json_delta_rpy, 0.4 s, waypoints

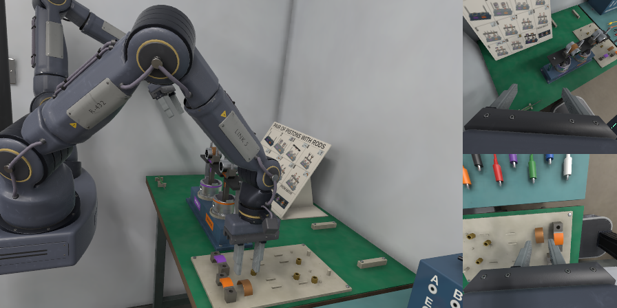R 476 -332 58, 0 0 -100, -100 2 0, 34. L 451 284 298, 47 -32 -82, -57 -82 0, 92. Base. Camera 152 -910 484, 39 88 -25, 92 -38 10

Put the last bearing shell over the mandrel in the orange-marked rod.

{"right": {"position": {"x": 0.4, "y": -0.8, "z": -28.7}, "rotation": {"roll": 0.0, "pitch": 0.1, "yaw": 1.0}}}
